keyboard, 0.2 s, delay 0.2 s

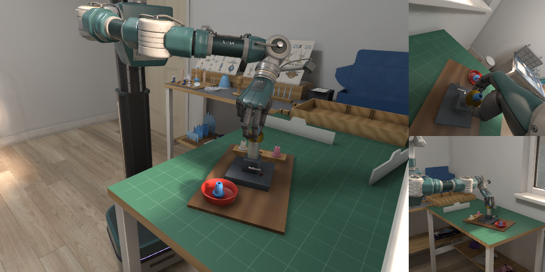R 145 239 603, 2 100 1, -57 2 -82, 36, tips 13 21 124, 24 72 125, 5 72 125, -10 43 56, -22 42 51. Camera 1179, 1 39 92, 100 -4 0

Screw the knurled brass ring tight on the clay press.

> s1 q23 z10 thumb 0 -5 0 index 0 5 0 middle 0 6 0 ring 0 -1 2 little 0 -1 1
